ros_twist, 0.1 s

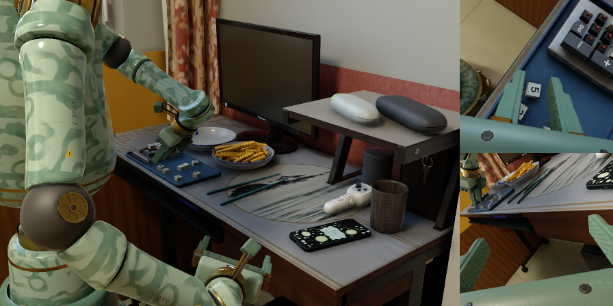R 317 -267 48, 50 86 -10, 82 -51 -27, 110. L 328 301 41, -37 49 -78, 80 60 0, 26. Base. Camera -30 -1086 579, 36 87 -35, 92 -38 -1

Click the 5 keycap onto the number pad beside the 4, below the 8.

right_twist: {linear: {x: 0.000, y: 0.000, z: 0.000}, angular: {x: 0.00, y: 0.00, z: 0.00}}
right_gripper: {position: 0.110}
left_twist: {linear: {x: 0.001, y: -0.006, z: -0.035}, angular: {x: 0.00, y: 0.00, z: 0.00}}
left_gripper: {position: 0.026}
cmd_vel: {linear: {x: 0.000, y: 0.000}, angular: {z: 0.00}}
